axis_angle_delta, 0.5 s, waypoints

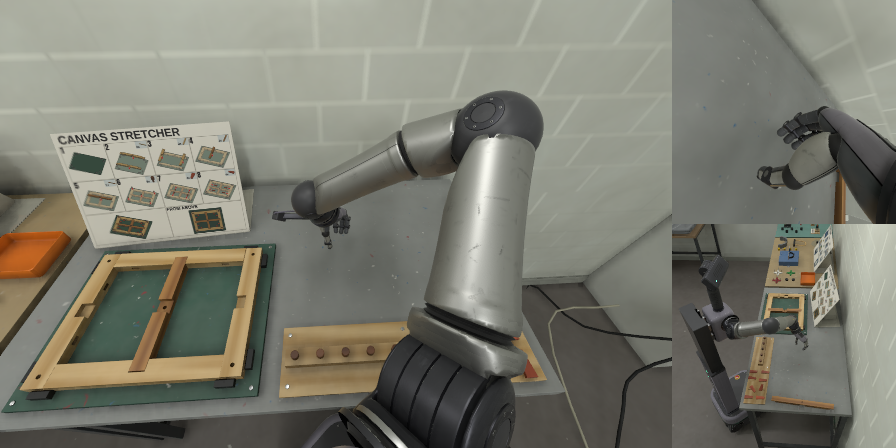R 417 -338 71, -19 4 -98, 43 -89 -12, 44, tips 12 11 104, 18 68 105, 3 68 105, -11 68 102. Base. Head -43 48. Camera 108 -56 586, 49 -46 -74, -68 -73 0

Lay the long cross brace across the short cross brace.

position: -10.7 -13.7 -0.1; rotation: -0.15 -0.07 -0.99 37.9; gripper: 4.5; thumb: 0.0 0.0 0.0; index: 0.0 0.0 0.0; middle: 0.0 0.0 0.0; ring: 0.0 0.0 0.0
base: 0.0 0.0 0.0
